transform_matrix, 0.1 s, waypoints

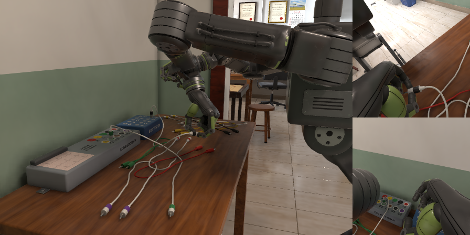R 473 -63 207, 27 58 -77, 93 6 37, 22, tips 17 21 106, 17 73 108, 6 43 74, -10 41 66, -22 39 60. L 340 92 79, 22 25 -94, 95 -28 15, 1, tips 18 -35 106, 19 -57 107, 7 -45 63, -10 -42 56, -22 -41 51. Base. Camera 133 888 333, 31 -92 -23, -95 -32 1
right matrix: -0.266 0.926 0.268 0.473 0.809 0.064 0.584 -0.063 0.523 0.372 -0.767 0.207; gripper: 0.022; thumb: 0.017 0.021 0.106; index: 0.017 0.073 0.108; middle: 0.006 0.043 0.074; ring: -0.010 0.041 0.066; little: -0.022 0.039 0.060
left matrix: 0.222 0.949 0.224 0.340 0.929 -0.275 0.246 0.092 0.295 0.153 -0.943 0.079; gripper: 0.001; thumb: 0.018 -0.035 0.106; index: 0.019 -0.057 0.107; middle: 0.007 -0.045 0.063; ring: -0.010 -0.042 0.056; little: -0.022 -0.041 0.051
base: 0.000 0.000 0.000

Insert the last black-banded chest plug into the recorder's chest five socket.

right matrix: -0.268 0.925 0.268 0.473 0.812 0.068 0.579 -0.063 0.518 0.373 -0.770 0.207; gripper: 0.021; thumb: 0.017 0.021 0.107; middle: 0.006 0.044 0.074; little: -0.021 0.039 0.059
left matrix: -0.267 0.955 0.130 0.366 0.894 0.195 0.404 0.079 0.361 0.224 -0.905 0.089; gripper: 0.000; thumb: 0.019 -0.043 0.102; index: 0.020 -0.049 0.103; little: -0.021 -0.041 0.051
